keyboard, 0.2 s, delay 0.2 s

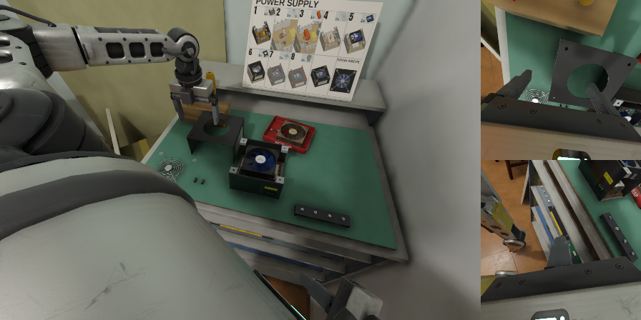R 142 477 53, -43 63 65, 45 -47 76, 0. L -134 383 486, 1 100 -1, 97 -1 -25, 108. Base. Head 44 51. Camera 506, 0 78 63, 100 0 0

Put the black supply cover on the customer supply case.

L> d1 f6 x40
